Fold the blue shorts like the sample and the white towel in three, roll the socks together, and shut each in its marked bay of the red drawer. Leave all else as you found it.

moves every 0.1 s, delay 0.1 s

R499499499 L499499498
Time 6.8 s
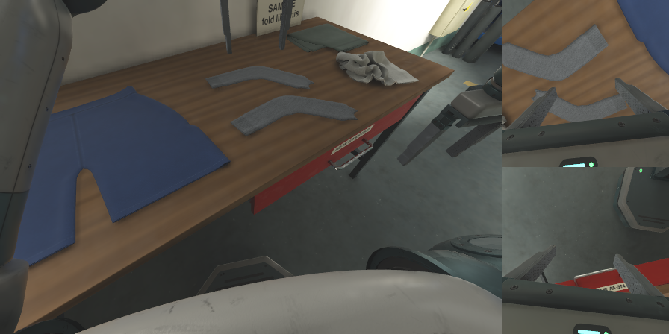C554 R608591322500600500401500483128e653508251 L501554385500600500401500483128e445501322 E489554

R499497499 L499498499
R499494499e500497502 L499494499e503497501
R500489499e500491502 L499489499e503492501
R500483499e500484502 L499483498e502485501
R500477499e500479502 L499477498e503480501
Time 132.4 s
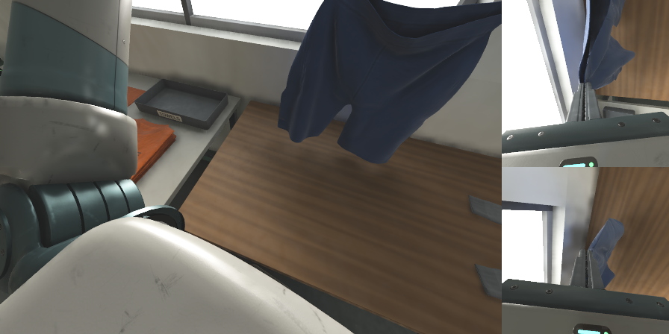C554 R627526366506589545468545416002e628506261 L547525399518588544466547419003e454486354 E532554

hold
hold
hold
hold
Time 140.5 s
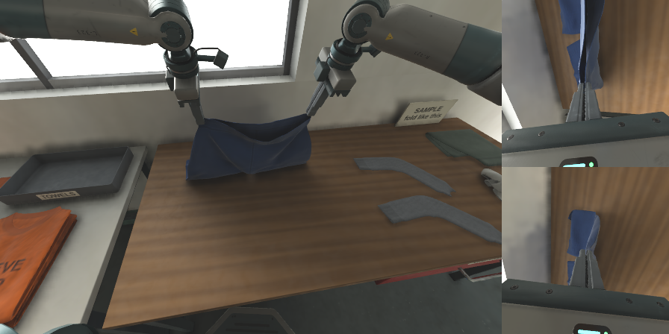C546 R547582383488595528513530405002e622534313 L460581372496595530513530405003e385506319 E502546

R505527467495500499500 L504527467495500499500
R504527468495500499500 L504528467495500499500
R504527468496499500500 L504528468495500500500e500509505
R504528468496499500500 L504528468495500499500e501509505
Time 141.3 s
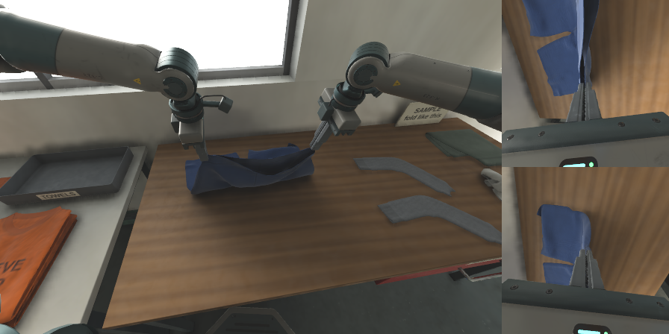C546 R550600364489597519514521403002e630543307 L462599352497598520513521403003e384512322 E502546

R504528469496500499500 L504528468495500499500
R504528468496499499500e509510492 L504527468495500499500
R504527468495499499500e508512493 L504527468495500499500
R504527468494499500500e507511493 L504527468495500499500
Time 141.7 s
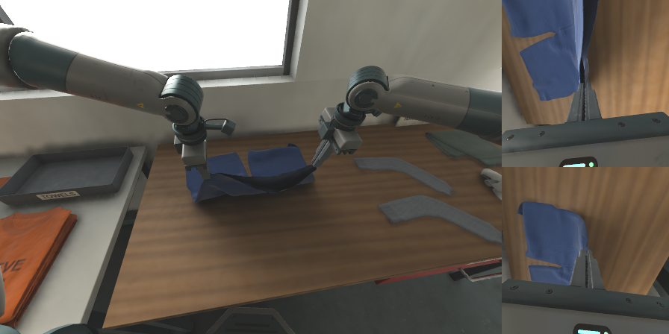C546 R551610352490598514515516402002e634546304 L464610341498599515513515402003e385517324 E502546

R504527468494500500500 L504528468495500499500
R504528468494500500500 L504528468494500499500e506518510
R504528468495500499500 L504528468494500499500e508518510
R505528468495500499500 L504527468494500499500e508519510
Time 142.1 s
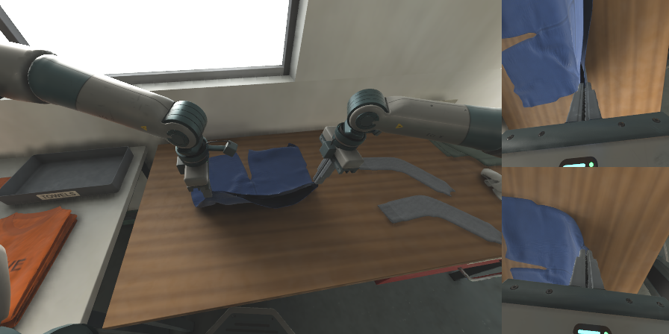C546 R552619343490599508515510402002e636551302 L465619332499600510513510401003e387522328 E502546

R504527468494499499500 L504528468494500499500e508521510
R504527468494499499500 L504527468494500499500e506522509
R504527468494499499500 L504528468494500499500e507523510
R504527468494499499500 L504527468494500499500
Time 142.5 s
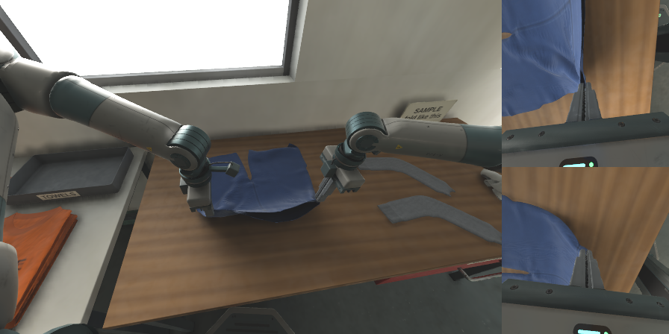C546 R554628333491600502516503401002e638556299 L466628322499600503513503401003e390529331 E502546

R504527467493499499500 L504527467494500499500
R504527466493499499500 L504527466493500499500
R504527467493500499500 L504527467493500499500
R504526467493500499500 L504527467493500499500
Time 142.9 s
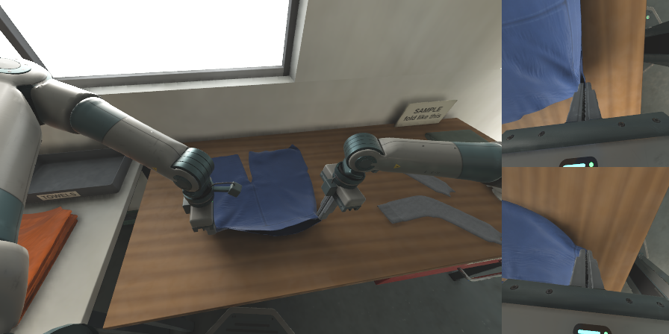C546 R555638323492600495517496402002e640561297 L468638311500600496513496401003e393539334 E502546

R505526467492500499500 L504527467493500499500e507527507
R505526466492499499500 L504526466492500498500
R505525466491499498500 L504525465491500498500
R504524465491499498500 L504524465490500498500
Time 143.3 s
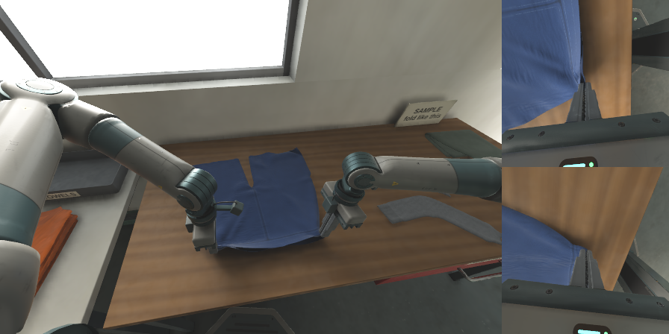C546 R556647312493599486517487402002e641567295 L469647301501599487513487402003e395549336 E502546

R503519470491499498500 L504519470491500499500
R502513476492499499500 L503514476492500499500
R502507485 L502507485495500499500
L501503492497500499500
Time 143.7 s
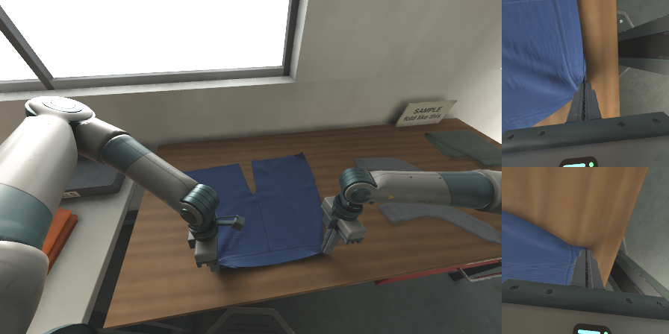C546 R558654303494597476518478404002e640571294 L470654291502597478513477403003e396557336 E502546

R500500497
hold
hold
hold
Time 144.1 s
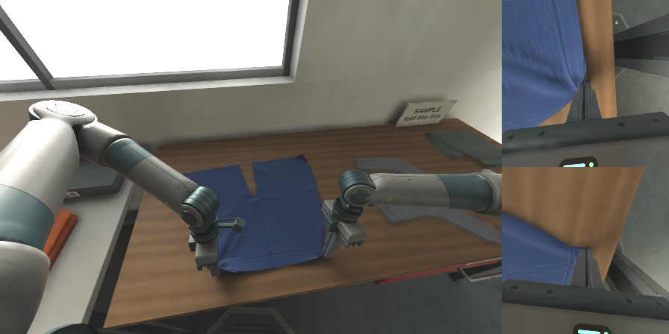C546 R558654302494597475518476404002e641571294 L471654290503597476513476404003e396557336 E502546

hold
hold
R499499499 L498500499
hold
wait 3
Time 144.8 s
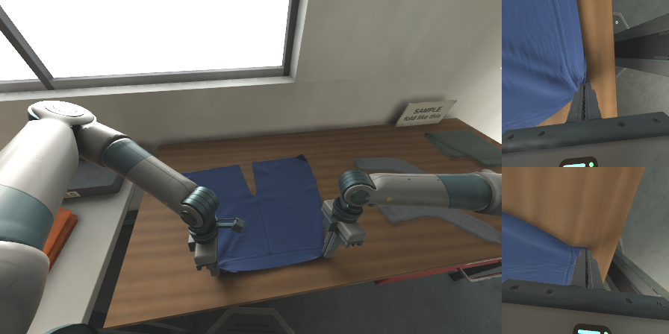C546 R558654302494597475518477404002e640571294 L470654290503597476513476404003e395557336 E502546

L500500499500500500534
hold
hold
hold
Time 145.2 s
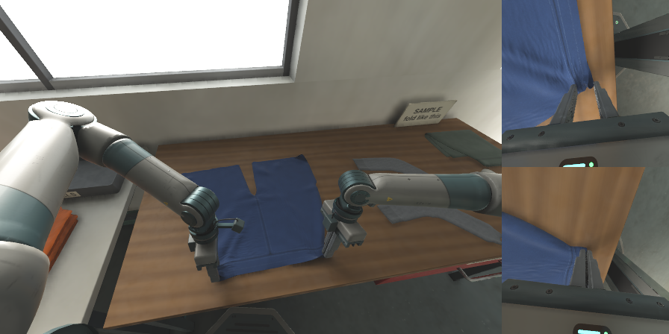C546 R558654302494597475518477404002e640571294 L470655290503597476513476404037e396557336 E502546

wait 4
L499490500501499500509e499488501
Re498499503 L499478501501497501500
L499463503502494502500
L499453506503492502500
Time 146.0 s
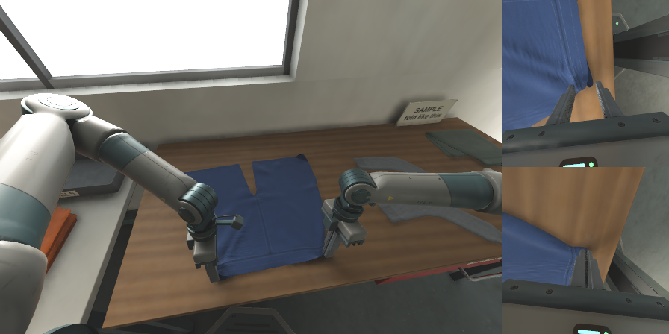C546 R558653302495597475518476404002e640570294 L470646291503597478517477404046e396551336 E502546

R499500499 L500458509504488503500
L501467514505484503500
L504477522505481503500
L506481532505480503500e497478497
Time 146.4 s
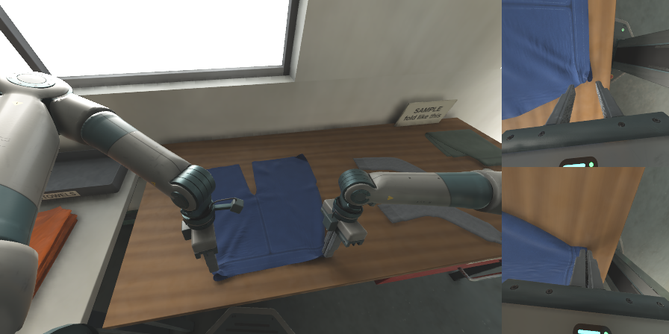C546 R558654302494597475518477404002e640570294 L471636296503598483532483407046e394541335 E502546

L509483541505480503500e500479498
L511483548505480503500e503479498
L513484553506480503500e506483499
R500499499 L514485555506481503500e508485501
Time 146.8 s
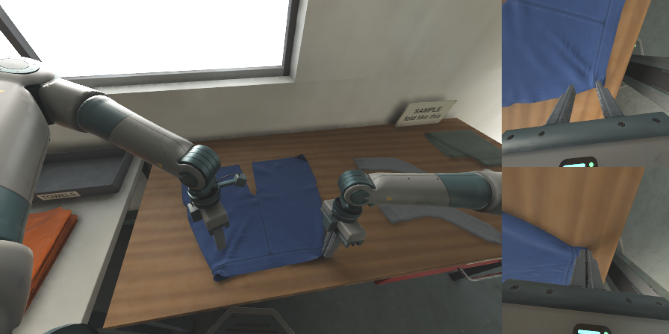C546 R558654302495597475518477404002e640570294 L475630313503599490556490417046e395534334 E502546

L515487557506482502500e511487502
L515489557505482502500
L515491557505482502500
L515492557506482503500
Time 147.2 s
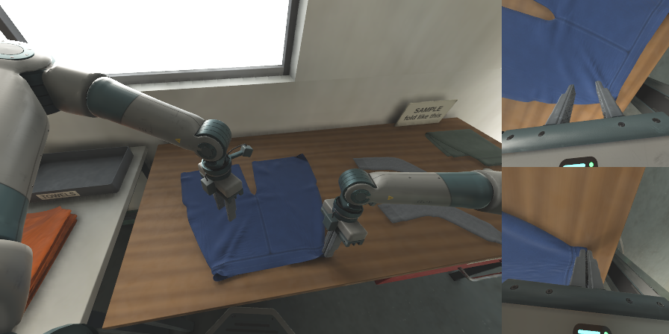C546 R558653302495597475518476404002e640570294 L481626332502600496572496431046e399530335 E502546

L516495554506481502500
L516498552505480501500
L516500549504480500500e522503508
L515502548504479500500e523504508
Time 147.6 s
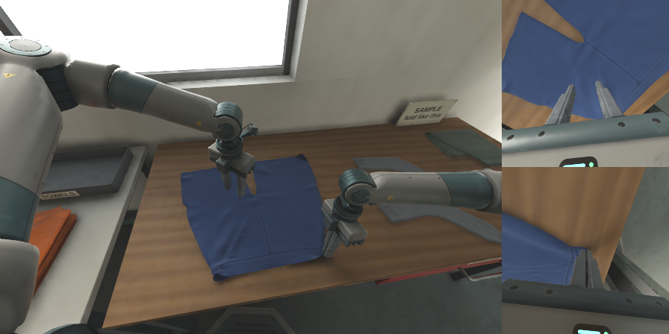C546 R558654302494597475518477404002e640570294 L486626350500600501586500448046e406530337 E502546

L516503547504479500500e524504508
L517505548504479499500e525508508
L519506549504479499500
L520507550505479499500
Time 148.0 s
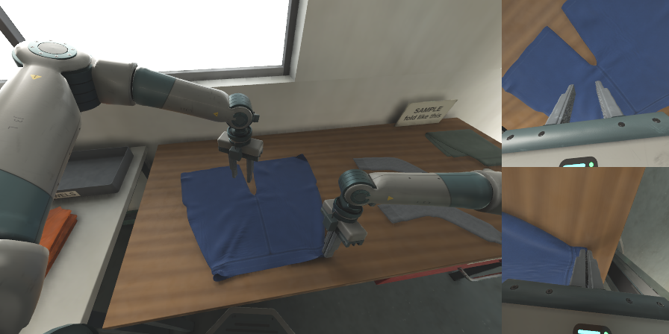C546 R558654302494597475518477404002e640570294 L492627364500600504595501468046e414532340 E502546

L520508551505479499500
L521509552505479499500
L522511553504479499500
L522512553504480499500
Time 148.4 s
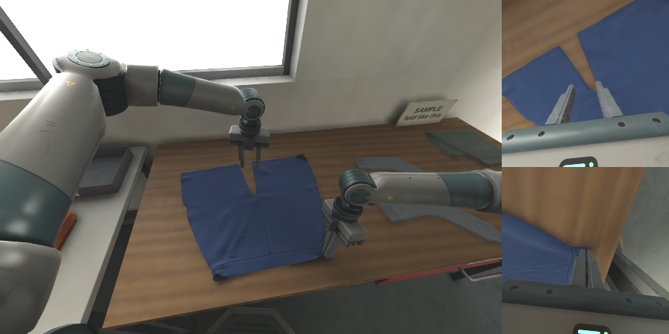C546 R558654302495597475518477404002e640570294 L499631381499600508600501492046e426537342 E502546

L522512553504480499500
L522513553504480500500
L523514553504481500500
L523515551504482500500
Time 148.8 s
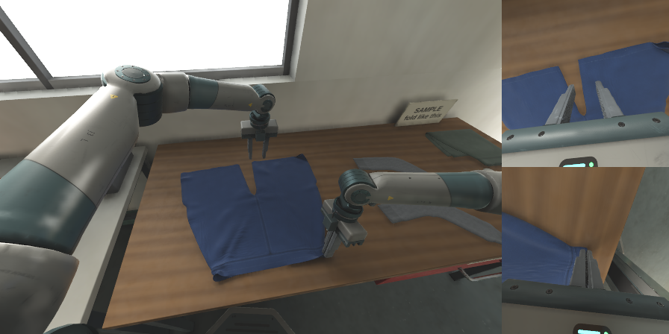C546 R557654302495597475518477404002e640570294 L508636401497599510598501518046e442545344 E502546

L519513543504485499500
L514510533504488499500
L508505520503493499500
hold
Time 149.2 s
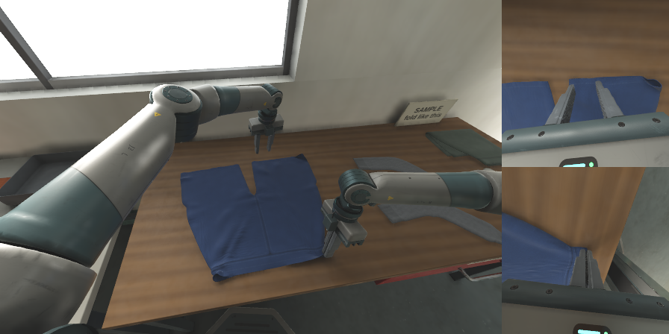C546 R557654301494597475518477404002e640570294 L513639411496599512595500530046e458553341 E502546

hold
L499500499501500500500
hold
L499499499
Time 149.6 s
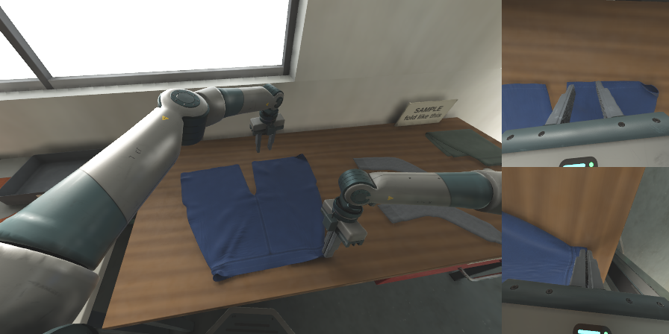C546 R557654301494597475518477404002e640570294 L513639412496599513595500531046e459554341 E502546

hold
hold
R498499499
R495499500 B500498497
R490499501500499500500 B501495494
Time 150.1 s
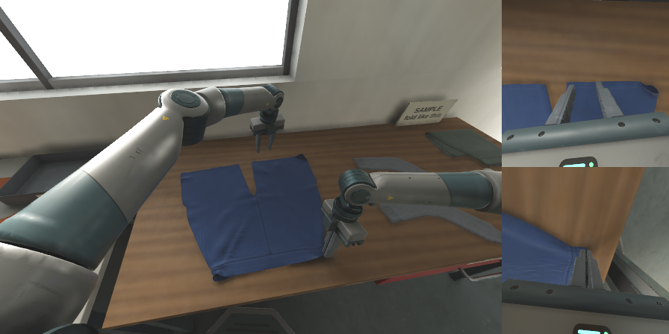C546 R557654302495597475518476404002e640570294 L513639412496599513595499531046e460554341 E502546

R486499502500498500500 B501492492
R481500503500497500500 B502490489
R476500503500496500500 B502488487
R472499503500496500500 B502487485
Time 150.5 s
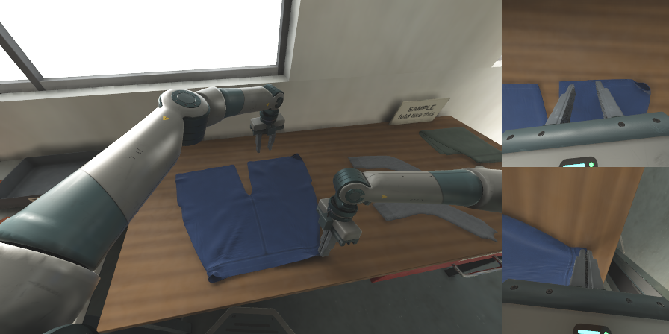C546 R552654303495597475521477405002e635572300 L513639412496599513595500531046e460554341 E502546

R469499504500496500500e472504527 B502486484
R468498504500496500500 B502485482
R467499504500496500500 B502484482
R467499503500496500500 B502484482
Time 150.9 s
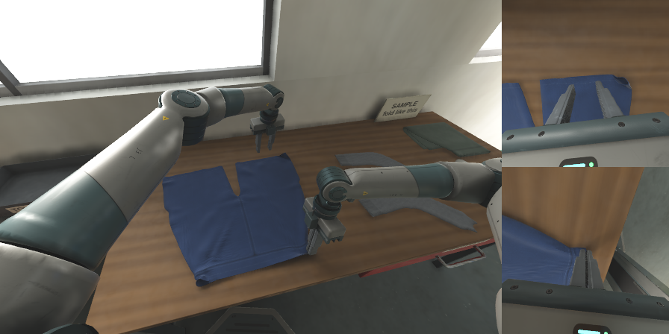C546 R542654305496597475525476406002e626573308 L513640412496599513595500531046e460554341 E502546

R467499502500496500500 B502485482
R468499502500496500500 B502486483
R470499501500496500500 B502487485
R474499500500496500500 B502489488
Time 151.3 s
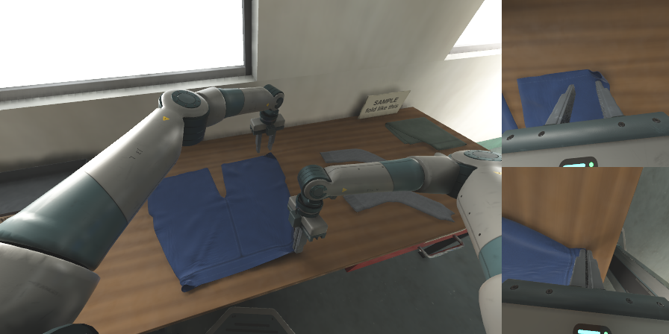C546 R531654306498597475529476407002e616576316 L513640412496599513595500531046e460554341 E502546

R479499500 B501491490
R484499500500498500500 B501493493
R489499499 B501496495
hold
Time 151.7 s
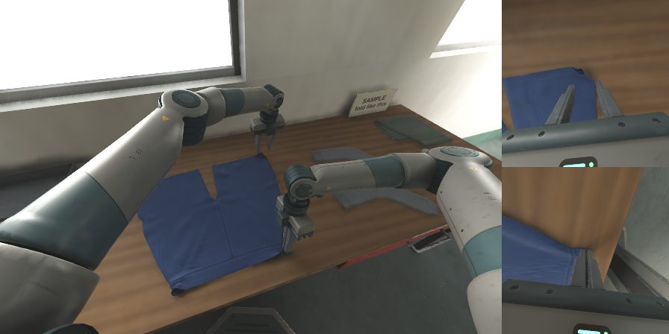C546 R525654306498597475532477408002e610577319 L513640412496599513595500531046e459554341 E502546

hold
R498499499 L498499498
hold
hold
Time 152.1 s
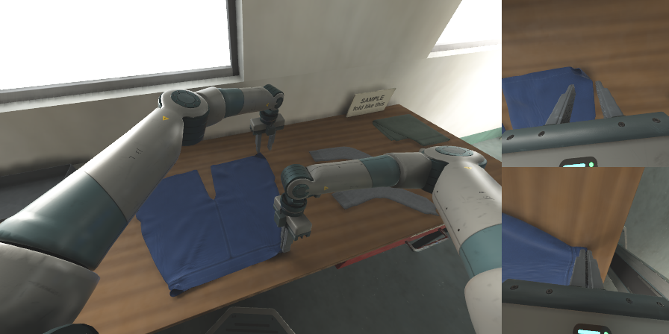C546 R525654306498597475532477408002e610577320 L513640412496599513595499531046e460554341 E502546

L499500498
L499504498
L499510497499501500500
L500518497498501499500
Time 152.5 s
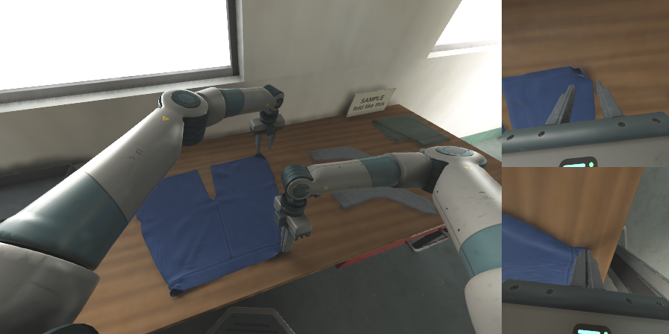C546 R525654306498597475532477408002e610577320 L513641412496599513595500531046e460555341 E502546

L501525496498501499500
L502529496498501499500
L502530495498502500500
L502526496498502500500
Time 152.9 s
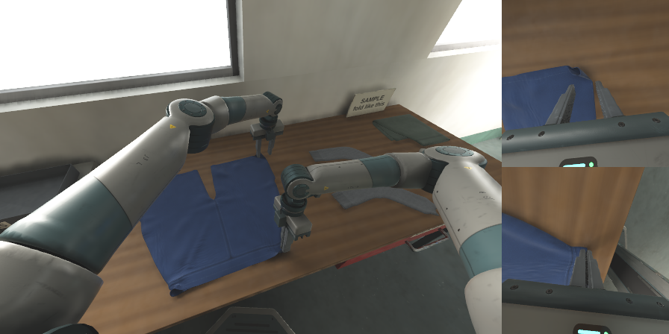C546 R525654306498597475532477408002e610577320 L514649412497599511596500530046e464562339 E502546

L501520496
L500511496499501499500
L499504497
hold
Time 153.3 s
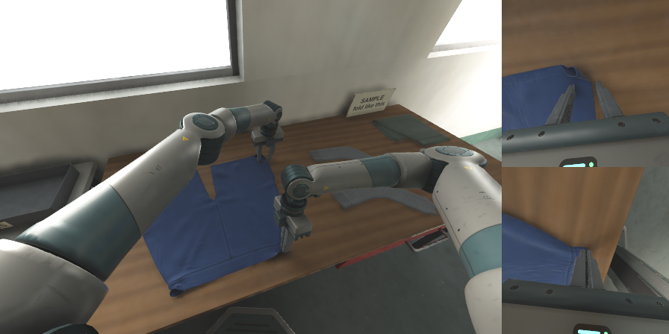C546 R525654306498597475532477408002e609577320 L515656411498600508596500528046e468567338 E502546

hold
hold
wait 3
L497497497
hold
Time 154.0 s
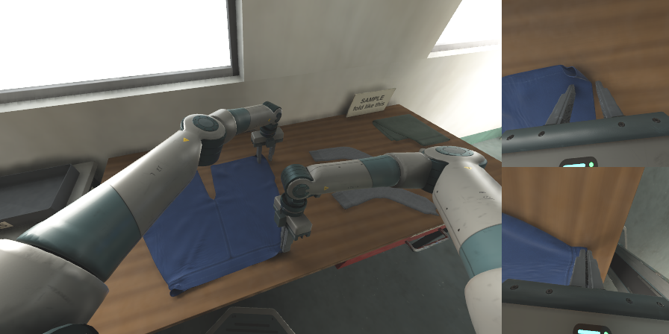C546 R525654306498597475532477408002e609577320 L515656411498600508596500528046e468567338 E502546

hold
hold
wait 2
L499500498
L499501498
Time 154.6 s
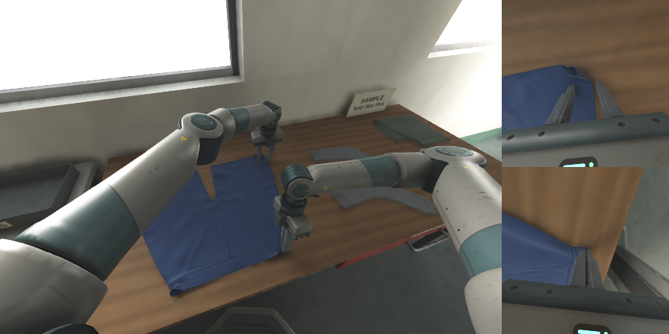C546 R525654306498597475532477408002e609577320 L515656411498600508596500528046e467567338 E502546

L499503498
L498503498
L498503498
L498502498
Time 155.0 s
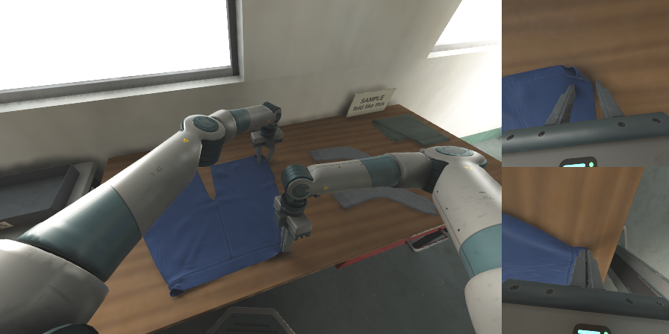C546 R525654306498597475532477408002e609577320 L514657411498600508596500528046e468568337 E502546

L499502498
L499502497
L499502497
hold
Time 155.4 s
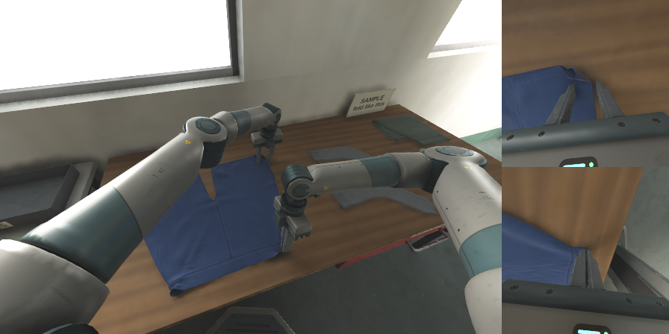C546 R525654306498597475532477408002e609577320 L515658411498600508596500528046e469569337 E502546

hold
hold
hold
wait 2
L498502497500500500460
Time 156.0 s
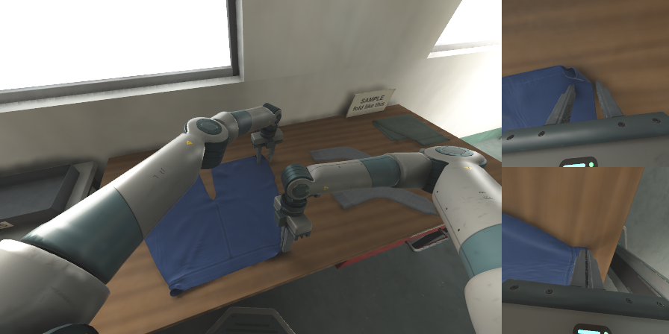C546 R525654306498597475532477408002e609577320 L515658411497600508596500528046e470569337 E502546

L496502497500500500460
L495502496500500500462
L494502496
L493502496
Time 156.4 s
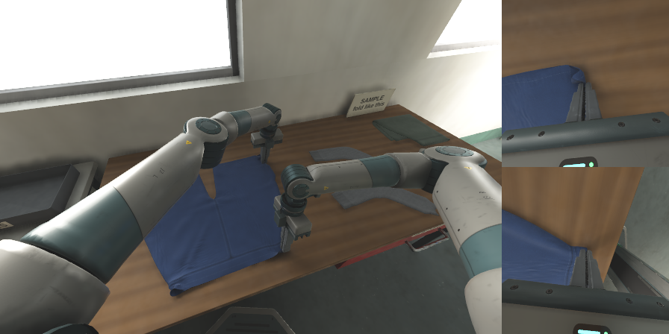C546 R525654306498597475532477408002e609577320 L514658411497600508596501528003e468568338 E502546

L493502496
L492502496
L492501496
L492502496
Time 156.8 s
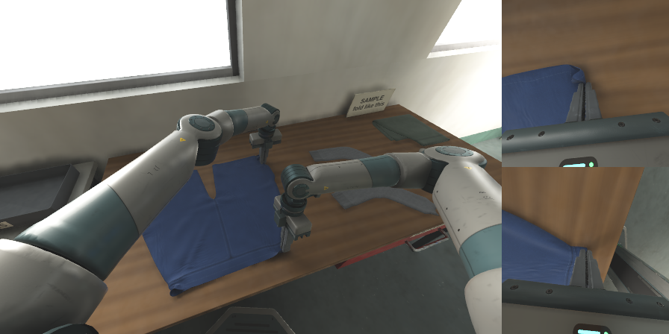C546 R525654306498597475532477408002e609577320 L512658411497600508596500528003e464567339 E502546

L493502496
L493502497
hold
hold
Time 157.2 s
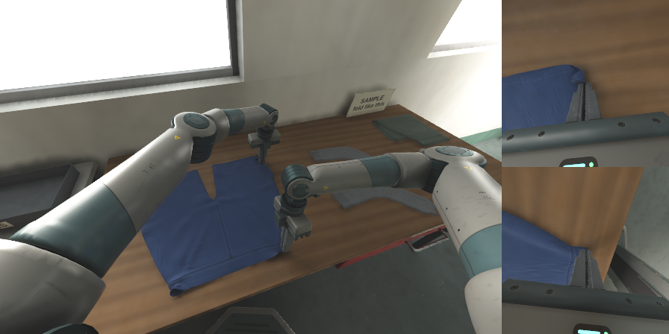C546 R525654306498597475532477408002e609577320 L511658410498600508596500528003e462567340 E502546

hold
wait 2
R499494499501497500500 L497495497501499500500
R498487500503495501500 L497488497501499499500
R496478500505491502500 L496476496502499499500
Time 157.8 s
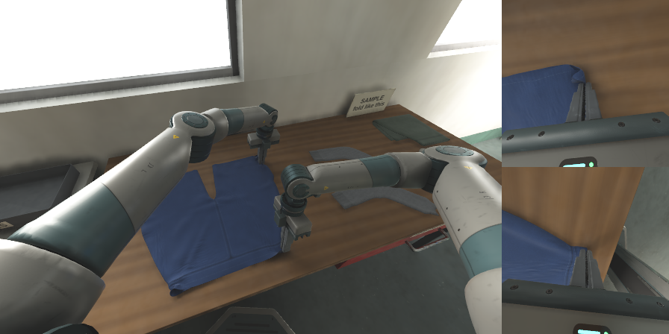C546 R525652306498597476534478409002e609576320 L511657410497600509596500528003e460565340 E502546

R495472499506488502500 L494465496503499498500
R493470498507486503500 L493459495503499498500
R491470497507485503500 L491457495503499498500
R490471497507485503500 L490458494503499498500
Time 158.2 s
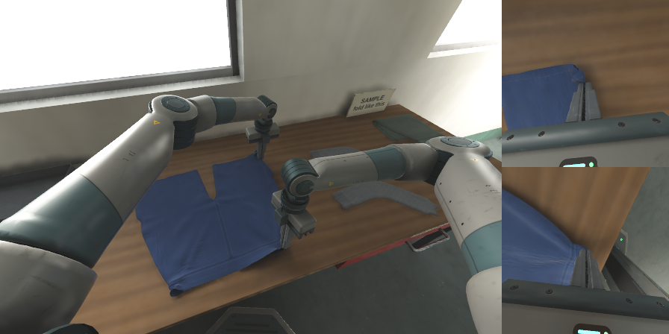C546 R523642306498599484550487414002e608570322 L509643409499599513596497529003e450555343 E502546

R489472497507485502500 L489459494503499498500
R488474496508484502500 L486460493503499497500
R487476495508483501500e481479512 L484461493503499497500
R485478495508482501500 L480463492503499497500
